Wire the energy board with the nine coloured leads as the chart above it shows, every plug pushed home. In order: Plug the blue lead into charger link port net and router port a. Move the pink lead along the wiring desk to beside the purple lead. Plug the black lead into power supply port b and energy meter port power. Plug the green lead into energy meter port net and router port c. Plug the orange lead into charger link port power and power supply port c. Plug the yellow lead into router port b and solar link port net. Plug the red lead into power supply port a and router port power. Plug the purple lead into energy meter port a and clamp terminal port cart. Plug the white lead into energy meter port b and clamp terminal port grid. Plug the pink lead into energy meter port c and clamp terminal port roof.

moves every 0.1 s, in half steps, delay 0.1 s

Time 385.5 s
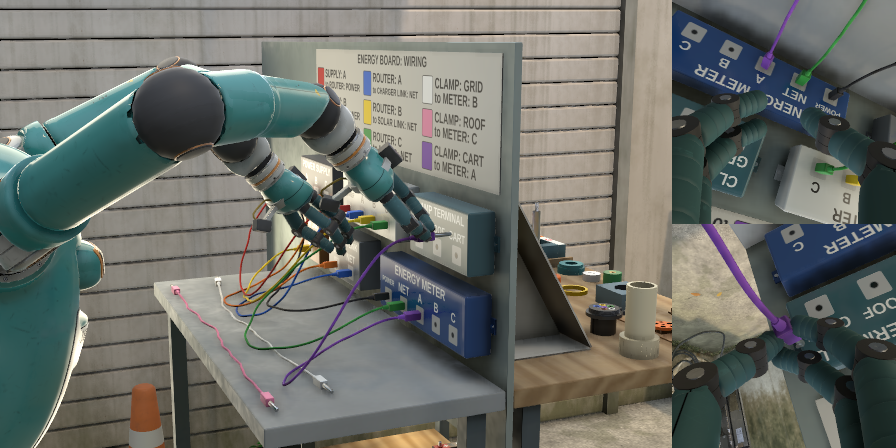C512 R527577576562574526491473596000t500491645i512512647m488498642e458529494 L495589615563574522441527576024t500521645i512480647m488480647e428529669

L492492511
L499498503
hold
L500500500
hold
hold
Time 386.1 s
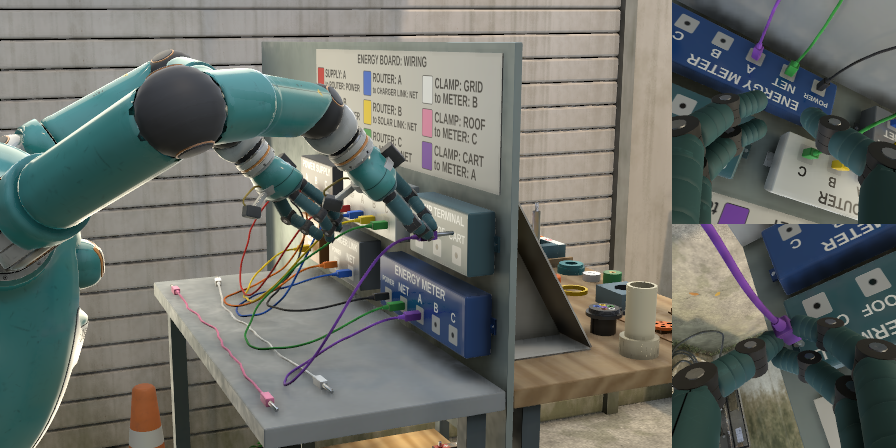C512 R528577576563573527490473596000t500491645i512512647m488498642e458528494 L492586617562575523440527576024t500521645i512480647m488480647e426527671

R497508508
R496520515500502500500
R495532522500504500500
R493538528500506500500
R496536529501504497500
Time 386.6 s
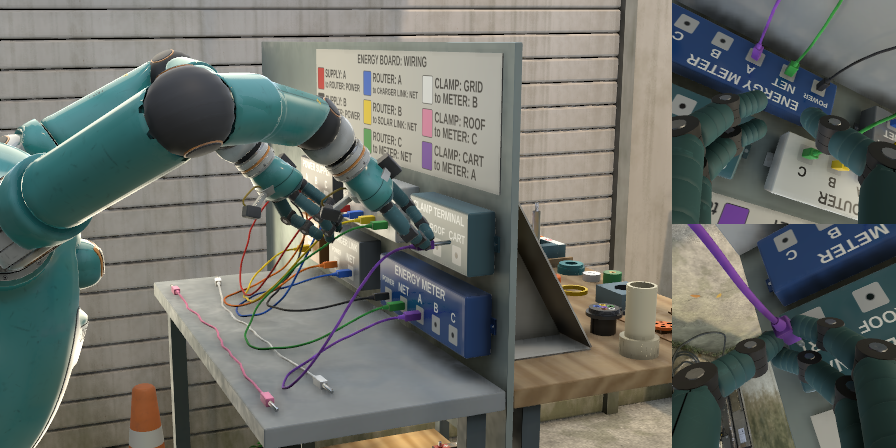C512 R527582580563573526493473596000t500491645i512512647m488498642e460529496 L492586617562575523440527576024t500521645i512480647m488480647e426527671

R500530524501504497500
R506518517
R509506509
R511500504
R511500504
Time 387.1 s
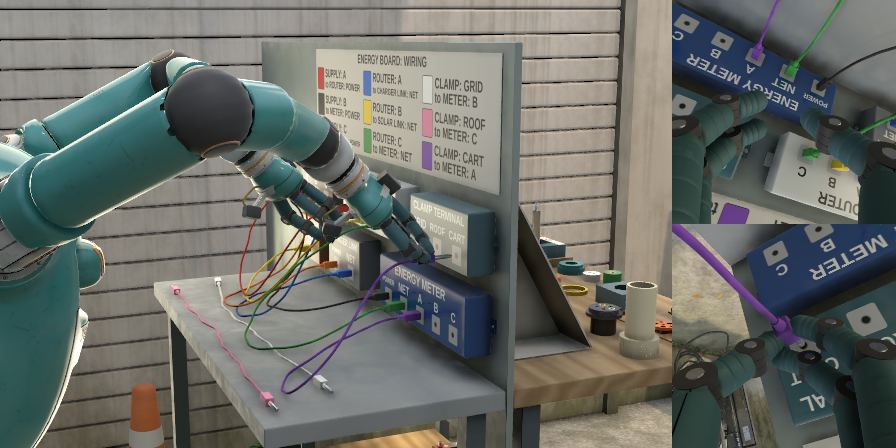C512 R528587585565572524495472596000t500491645i512512647m488498642e464529502 L492586617562575523440527576024t500521645i512480647m488480647e426527671

R509500505
R508500503
R510500502
R511500504
R512500506
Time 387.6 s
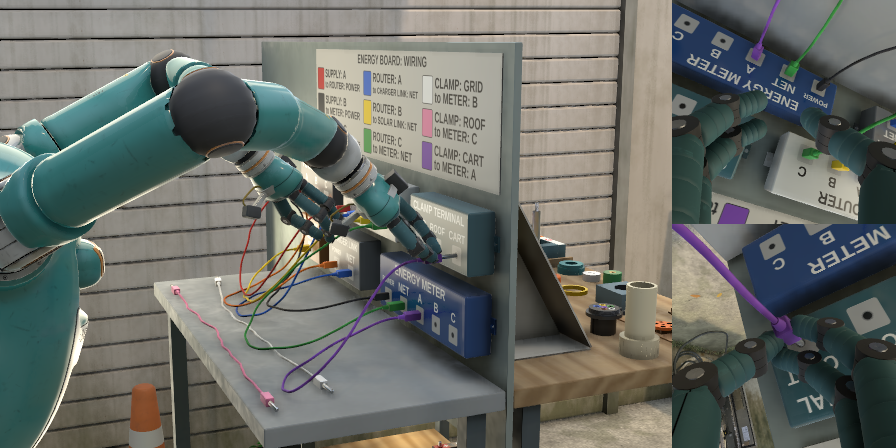C512 R530587586565572524495473596000t500491645i512512647m488498642e465530504 L492586617562575523440527576024t500521645i512480647m488480647e426527671

R512500506
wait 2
Rt500516492i500476488m500495497
Rt500512495i500479490m500498499
R503500501t500518491i500475487m500494496
R508500503t500521488i500473485m500491495
